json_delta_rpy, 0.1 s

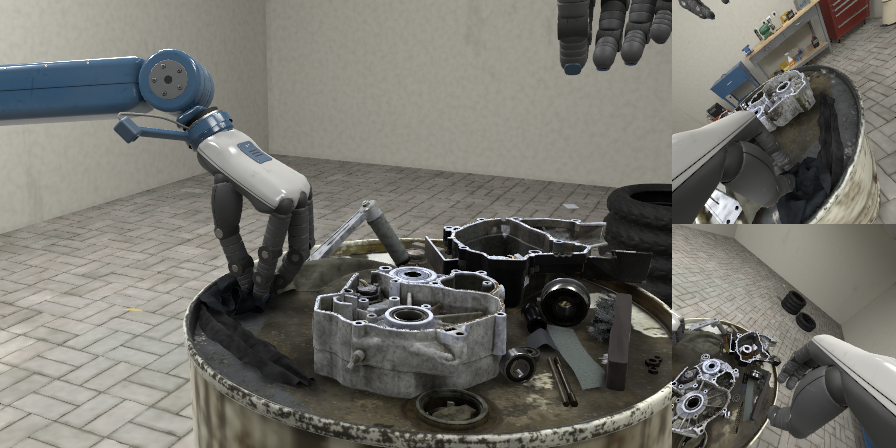R 598 -470 333, 0 0 -100, 100 0 0, 42, tips 21 35 177, 30 99 178, 6 98 178, -18 99 173, -39 103 155. L 649 -95 31, -1 -2 -100, -6 100 -2, 0, tips 19 -49 176, 29 -69 177, 6 -68 177, -18 -70 173, -39 -73 155. Camera -121 -595 366, 86 44 -27, 46 -89 0

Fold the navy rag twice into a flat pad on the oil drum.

{"left": {"position": {"x": 0.0, "y": -0.3, "z": -2.4}}}
